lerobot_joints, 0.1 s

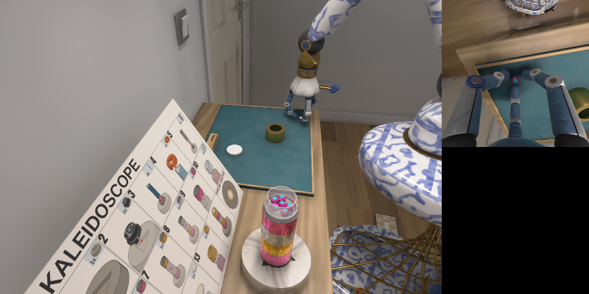R joints 3 25 -1 122 0 32 -75, 442 -22 843, 0 0 -100, 31 95 0, 25, tips 0 -20 147, 18 10 147, -18 11 146. Torso joints 499. Base. Camera 158 806 1364, 49 -63 -61, -81 -58 -5
{"j1.pos": 2.9, "j2.pos": 25.5, "j3.pos": -0.5, "j4.pos": 122.0, "j5.pos": 0.3, "j6.pos": 32.5, "j7.pos": -75.3, "grip.pos": 18, "thumb_x.pos": 0.0, "thumb_y.pos": -20.3, "thumb_z.pos": 146.7, "index_x.pos": 18.1, "index_y.pos": 10.5, "index_z.pos": 146.5, "middle_x.pos": -18.0, "middle_y.pos": 10.5, "middle_z.pos": 146.2, "t1.pos": 499.0, "forward.pos": 0.0, "left.pos": 0.0, "turn_left.pos": 0.0}

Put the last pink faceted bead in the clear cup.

{"j1.pos": 2.9, "j2.pos": 25.8, "j3.pos": -0.5, "j4.pos": 122.1, "j5.pos": 0.3, "j6.pos": 31.9, "j7.pos": -75.3, "grip.pos": 18, "thumb_x.pos": 0.0, "thumb_y.pos": -20.5, "thumb_z.pos": 146.9, "index_x.pos": 18.2, "index_y.pos": 10.6, "index_z.pos": 146.7, "middle_x.pos": -18.1, "middle_y.pos": 10.6, "middle_z.pos": 146.1, "t1.pos": 498.7, "forward.pos": 0.0, "left.pos": 0.1, "turn_left.pos": 0.0}
